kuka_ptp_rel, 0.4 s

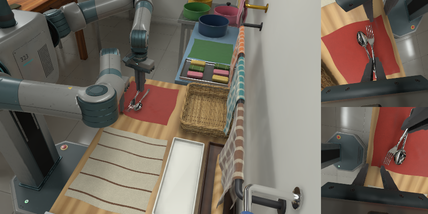R joints 94 4 -97 118 89 -82 24, 399 83 854, 0 0 -100, 100 0 0, 44. L joints 104 48 -108 129 93 -78 -25, 471 221 875, 0 0 -100, -97 24 0, 9. Torso joints 622. Base. Camera 779 -694 1616, -16 73 -67, 97 24 3

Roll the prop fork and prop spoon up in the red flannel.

R: PTP_REL {A1 0.50, A2 1.50, A3 0.44, A4 1.53, A5 0.51, A6 -0.27, A7 -0.02}
L: PTP_REL {A1 -2.70, A2 6.96, A3 2.57, A4 -2.94, A5 5.20, A6 5.73, A7 -8.65}
L: GRIP(0.0)
